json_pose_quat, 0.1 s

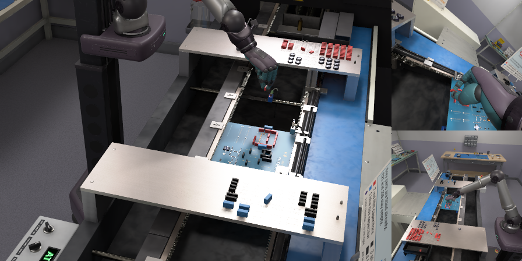R 615 -225 273, 6 -2 -100, 96 -26 7, 0, tips 15 39 125, 16 56 126, 6 44 66, -10 41 59, -21 40 53. Base. Camera 823 -1840 1196, -22 79 -57, 96 27 1
{"arm": {"position": [0.615, -0.225, 0.273], "rotation": [0.027, 0.793, 0.608, 0.020], "gripper": 0.000, "thumb": [0.015, 0.039, 0.125], "index": [0.016, 0.056, 0.126], "middle": [0.006, 0.044, 0.066], "ring": [-0.010, 0.041, 0.059], "little": [-0.021, 0.040, 0.053]}, "base": [0.000, 0.000, 0.000]}

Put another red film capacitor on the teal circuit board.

{"arm": {"position": [0.614, -0.280, 0.247], "rotation": [0.024, 0.734, 0.678, 0.032], "gripper": 0.001, "thumb": [0.015, 0.046, 0.123], "index": [0.017, 0.050, 0.123]}}
